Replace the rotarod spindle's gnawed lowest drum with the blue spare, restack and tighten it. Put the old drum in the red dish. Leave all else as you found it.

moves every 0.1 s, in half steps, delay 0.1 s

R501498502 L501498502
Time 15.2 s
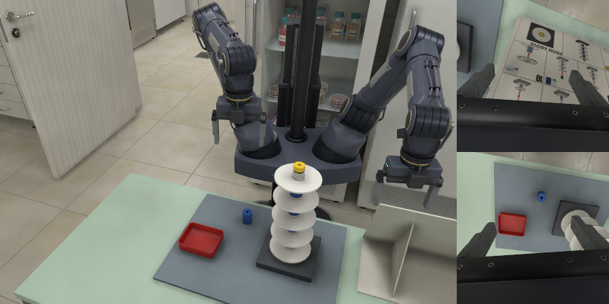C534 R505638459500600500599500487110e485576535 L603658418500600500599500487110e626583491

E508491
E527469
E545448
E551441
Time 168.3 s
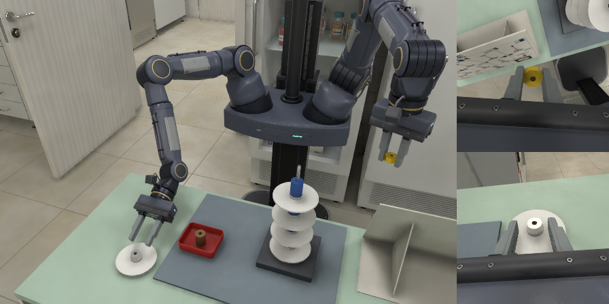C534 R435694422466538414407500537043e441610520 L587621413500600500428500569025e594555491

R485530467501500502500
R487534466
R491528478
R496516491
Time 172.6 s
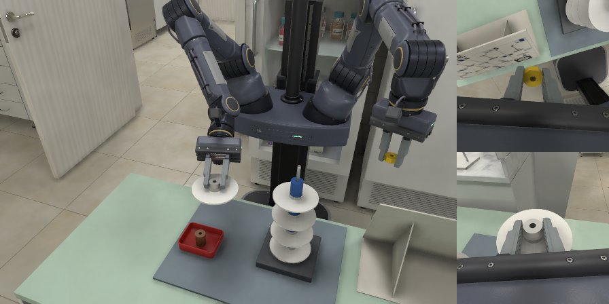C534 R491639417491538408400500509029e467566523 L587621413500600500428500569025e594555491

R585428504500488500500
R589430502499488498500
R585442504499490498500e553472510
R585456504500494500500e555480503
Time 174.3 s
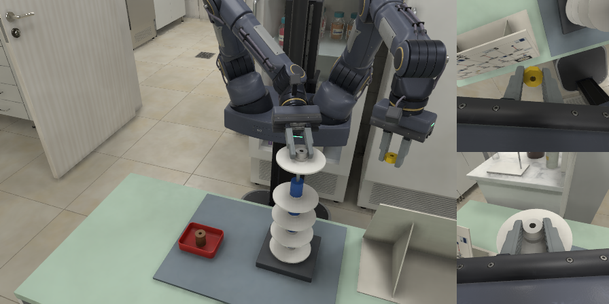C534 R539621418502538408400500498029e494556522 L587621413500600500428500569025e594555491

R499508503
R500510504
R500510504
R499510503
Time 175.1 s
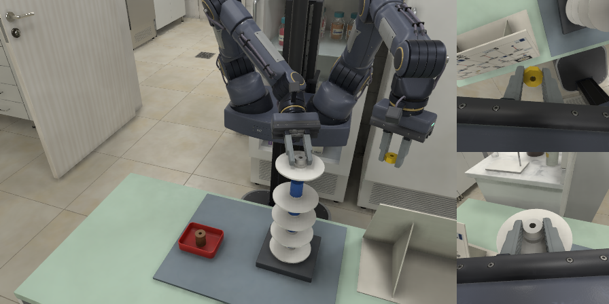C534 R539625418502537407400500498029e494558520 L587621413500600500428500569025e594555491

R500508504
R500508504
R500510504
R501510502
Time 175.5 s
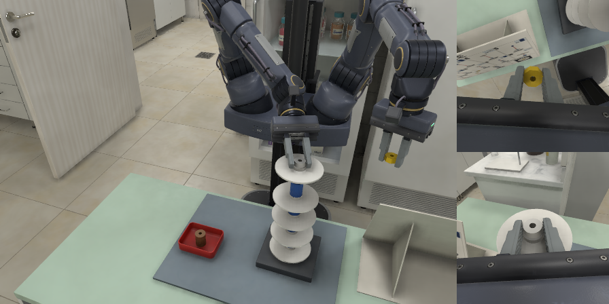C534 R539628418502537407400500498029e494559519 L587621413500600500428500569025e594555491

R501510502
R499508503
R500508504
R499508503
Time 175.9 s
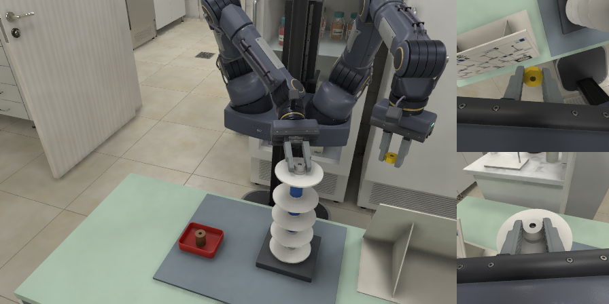C534 R539630418502537407400500498029e494561517 L587621413500600500428500569025e594555491

R499510503
R499508503
hold
hold
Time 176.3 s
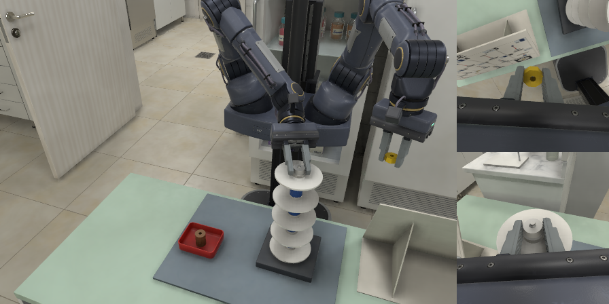C534 R539633418502537407400500498029e494562516 L587621413500600500428500569025e594555491

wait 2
R499502503
R501508502
R501508502
R499502503500500500514
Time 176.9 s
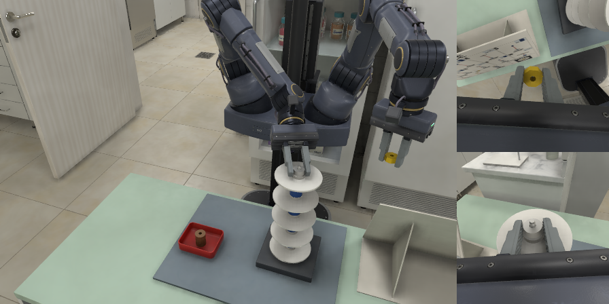C534 R539634418502537407400500498029e494562515 L587621413500600500428500569025e594555491

R500500504
hold
hold
hold
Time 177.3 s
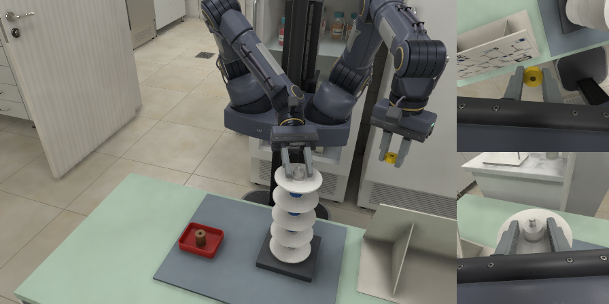C534 R539634418502538407400500498043e494563515 L587621413500600500428500569025e594555491

hold
R499494515
R500490528
R499484541
R498482550500500500540 L495498504
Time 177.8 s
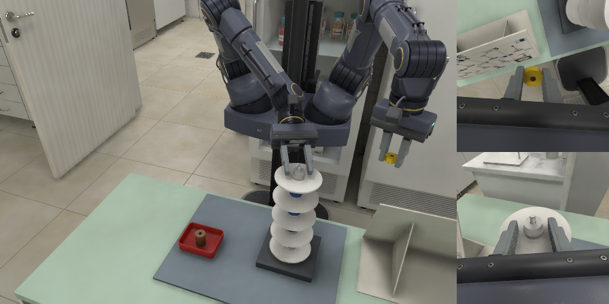C534 R539634421502537407400500498043e494561516 L587621413500600500428500569025e594555491

R499476565500502500540 L473498508500498500500
R498474578500502500540 L447500512500496500500
R496476585500500500540 L418500516500494500500
R496478589500500500540 L398500520500490500500
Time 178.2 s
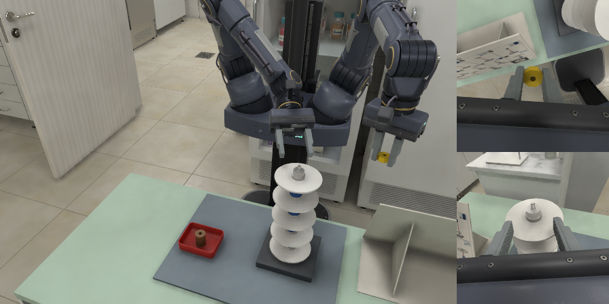C534 R539629434501537407400500498066e492555525 L581622414500600500427500568025e591555492

R497478587500500500530 L391500523500490500500
R498480580 L393500522498490501500
R500484566 L398500520499492503500
R499490548 L410500517
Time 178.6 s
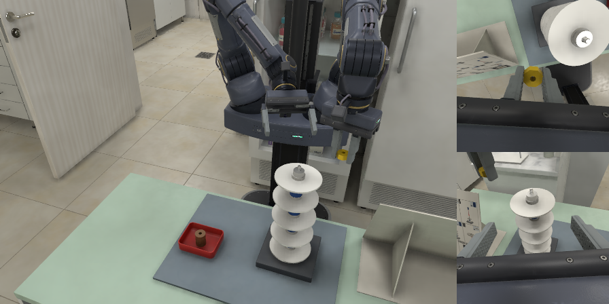C534 R538625452502537407400500498110e489548536 L559622418500600500422500563025e581556493

R500496523 L426502513500498500500
L437506514500498500500
R501498502 L457514510
L479520506
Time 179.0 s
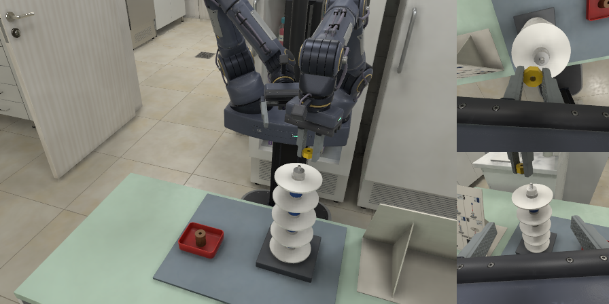C534 R538623458502537407400500498110e489546540 L542623420500600500420500561025e573560493

L493516505
hold
hold
hold
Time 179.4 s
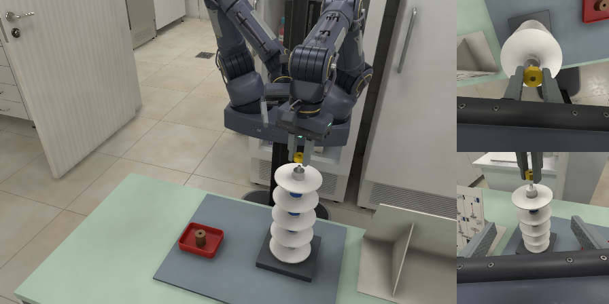C534 R538623458502537407400500498110e489546541 L538626421500600500420500561025e571561492

hold
hold
L503498501
hold
L503498501
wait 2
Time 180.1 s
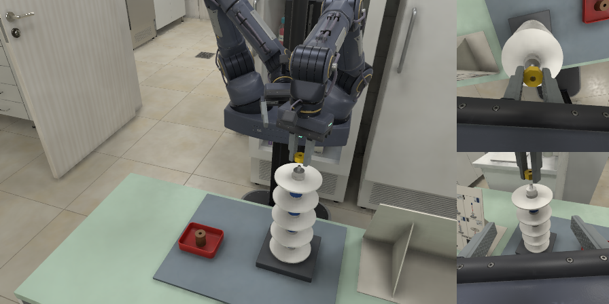C534 R538623458502538407400500498110e489546541 L539626421500600500420500561025e571561492

hold
L501502502
L501506502
L501508504
L500508504
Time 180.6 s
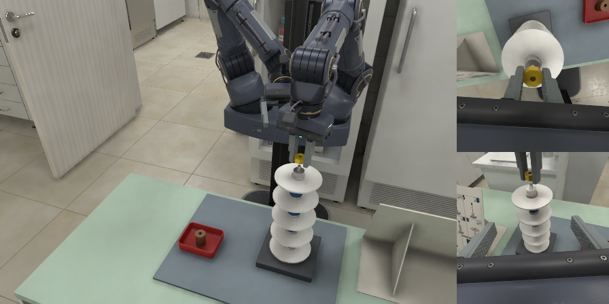C534 R538623458502538407400500498110e489546541 L539627421500600500420500560025e571561492

L500508504
L501510502
L501510502
L501510502
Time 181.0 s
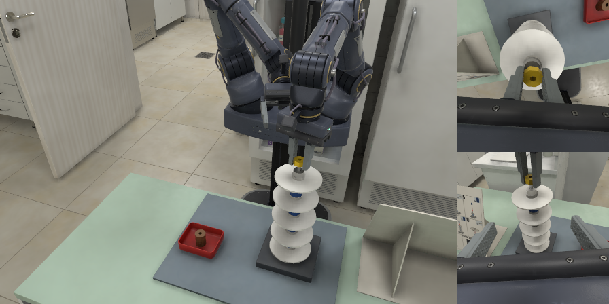C534 R538623458502538407400500498110e489546541 L539629421500600500420500560025e571561492

L501508502
L501508502
L501506502
hold
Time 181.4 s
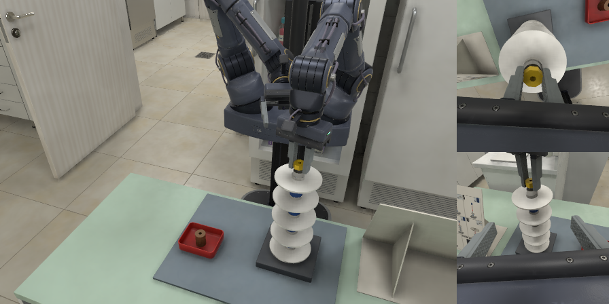C534 R538623458502538407400500498110e489546541 L539631421500600500420500560025e571561492

hold
L499502503500542500500
L499502503500586500500
L499502503500606500500
L500502504500606500500
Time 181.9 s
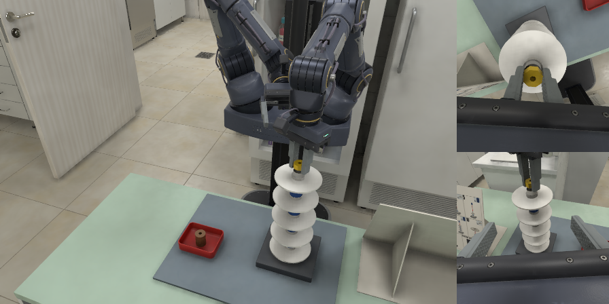C534 R538623458502537407400500498110e489546541 L539631421500600500442500581025e572561491

L500502504500606500500
L500502504500608500500
L500502504500606500500
L500502504500606500500
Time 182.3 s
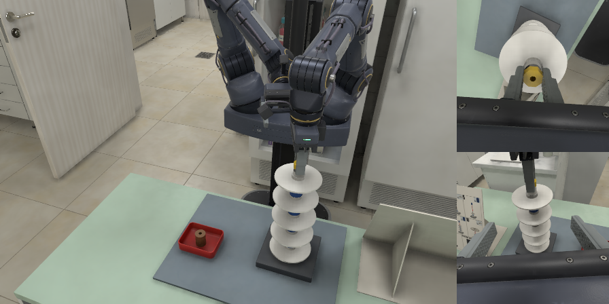C534 R538623458502538407400500498110e489546541 L539631421500600500516500599025e576561489

L500502504500606500500
L500502504502608499500
L500502504502606499500
L500502504500604500500
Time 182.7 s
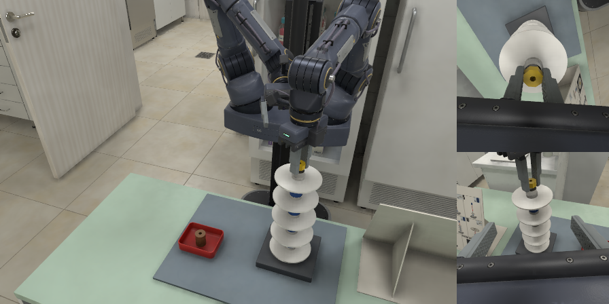C534 R538623458502538407400500498110e489546541 L539631421500600500581500558025e580562487

L500502504500606500500
L500502504502606499500
L500502504502606499500
L500502504500606500500
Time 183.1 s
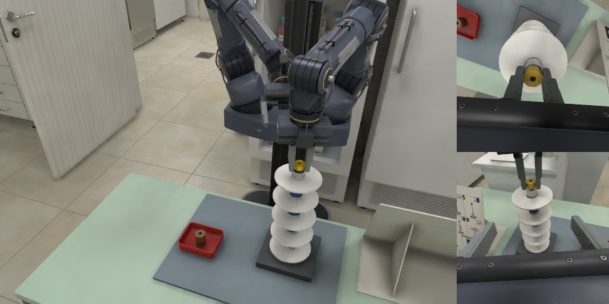C534 R538623458502538407400500498110e489546541 L539631421500600500599500485025e584563484

L501502504500606500500
L501502504500608500500
L501502504500604500500
L501502504500606500500
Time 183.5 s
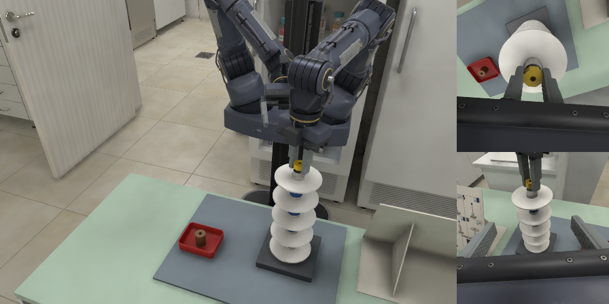C534 R538623458502538407400500498110e489546541 L539632421500600500560500420025e587564482

L501502504500608500500
L501502504500606500500
L501502504500606500500
L501502504500608500500
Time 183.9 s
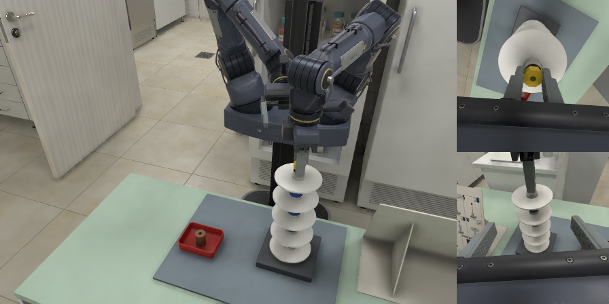C534 R538623458502538407400500498110e489546541 L539632421500600500486500401025e590565480

L501502504500606500500
L501502504500608500500
L501502504500606500500
L501502502500602500500e513518484
